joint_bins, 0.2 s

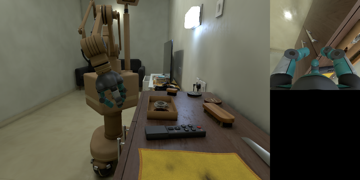R joints 33 56 123 18 91 -78, 637 -318 838, 16 28 -95, 68 66 31, 34, tips 0 -27 120, 24 14 120, -24 14 120. Torso joints 28. Camera 1115 -592 1027, -77 59 -26, 61 79 -1

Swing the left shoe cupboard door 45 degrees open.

127 134 134 128 128 129 64 128 128 128 128 128 128 128 128 128 128
